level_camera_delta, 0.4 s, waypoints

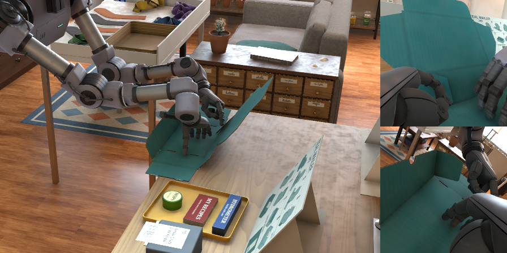R 23 926 1668, -1 100 5, 28 -5 96, 96, tips 15 -16 120, 26 106 124, 5 107 126, -16 106 122, -39 101 104. L 85 917 1804, -19 74 -65, -86 20 47, 0, tips 33 -78 95, 26 -108 122, 5 -40 64, -11 -37 59, -27 -36 54. Base. Camera 1781, 1 46 89, 100 -2 0

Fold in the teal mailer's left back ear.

R495510500497500503500t501501500i500500500m500494501r500500500l500501499 L502505497502499497500t500500500i500498499m500500500r500500500l500500501 B500500500
